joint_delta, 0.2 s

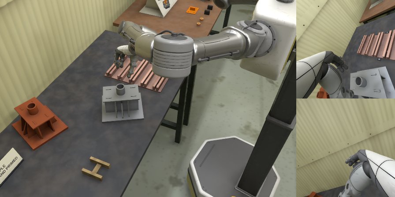R joints 55 30 -3 105 -124 76 -111, 655 -32 503, 13 88 -46, 99 -10 10, 104, tips 9 -10 133, 25 112 135, 7 113 135, -11 113 131. L joints 99 99 -109 122 -115 42 -146, 519 390 245, 8 23 -97, -95 32 -1, 62, tips 12 -12 134, 26 -90 135, 7 -90 135, -11 -43 71. Torso joints 812. Camera -120 1122 1037, 41 -58 -71, -82 -58 0

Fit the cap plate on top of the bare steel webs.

R500500500499500500500500 L502500501500505503498501t500500500i500499500m500500500r500500500
